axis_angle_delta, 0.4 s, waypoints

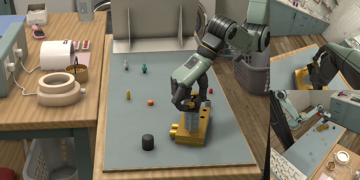R 545 325 142, 0 -2 -100, 99 17 0, 14, tips 20 33 129, 28 78 131, 8 54 84, -14 50 75. Base. Camera 1059 1447 808, -26 -86 -44, -95 31 -3

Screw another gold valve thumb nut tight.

position: 0.0 0.0 0.0; gripper: 0.1; thumb: -0.9 0.9 -0.1; index: 0.8 -1.1 -0.1; middle: 0.0 0.0 0.0; ring: 0.0 0.0 0.0
base: 0.0 0.0 0.0
